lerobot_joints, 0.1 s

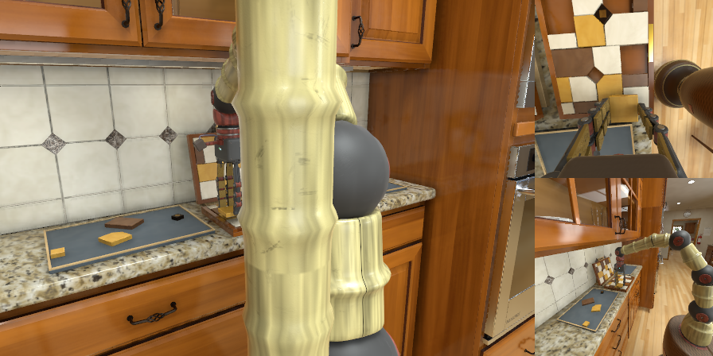R joints 33 8 21 81 0 70 78, 521 -316 66, 1 0 -100, -93 36 -1, 54. Torso joints 28. Base. Camera -121 322 351, 61 -76 -23, -78 -63 -2
{"j1.pos": 33.0, "j2.pos": 7.6, "j3.pos": 21.0, "j4.pos": 80.5, "j5.pos": 0.3, "j6.pos": 70.3, "j7.pos": 77.8, "grip.pos": 41, "t1.pos": 28.4, "forward.pos": 0.0, "left.pos": 0.0, "turn_left.pos": 0.0}

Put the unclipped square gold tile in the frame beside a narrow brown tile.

{"j1.pos": 37.8, "j2.pos": 7.7, "j3.pos": 21.0, "j4.pos": 80.5, "j5.pos": 0.3, "j6.pos": 70.2, "j7.pos": 72.6, "grip.pos": 37, "t1.pos": 28.4, "forward.pos": 0.0, "left.pos": 0.1, "turn_left.pos": 0.0}
